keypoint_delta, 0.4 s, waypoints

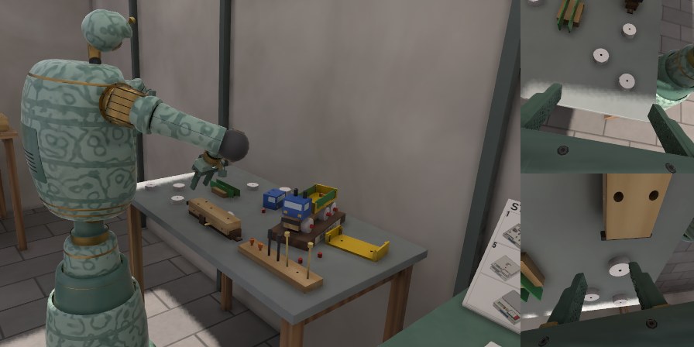R -203 557 1565, -37 88 30, -64 -1 -77, 54. L -454 433 1898, 41 77 -49, -78 1 -63, 110. Base. Camera 658, 1 31 95, 100 -4 0

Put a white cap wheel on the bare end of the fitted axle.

R482512549418481483480483428 L500500500 B500500500
